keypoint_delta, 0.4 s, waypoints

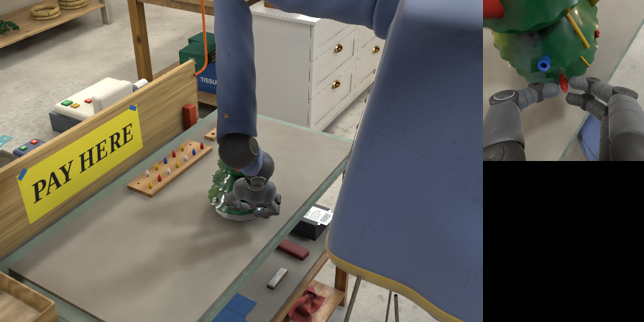R -5 996 1296, -8 87 49, 99 12 -6, 12, tips 0 -18 159, 15 18 160, -15 15 160. Base. Camera 1070, -2 54 84, 100 3 0

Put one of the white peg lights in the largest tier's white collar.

R504488490496500499505501499t500499500i500500500m500503500 B500500500
